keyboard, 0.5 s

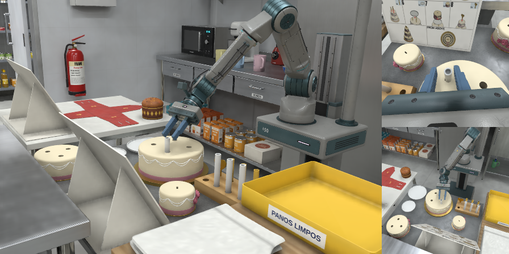R -59 398 1215, -51 61 -61, -77 -2 63, 34. Base. Camera 557, 1 29 96, 100 -2 0

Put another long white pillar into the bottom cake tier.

> d80 r17 s33 q8
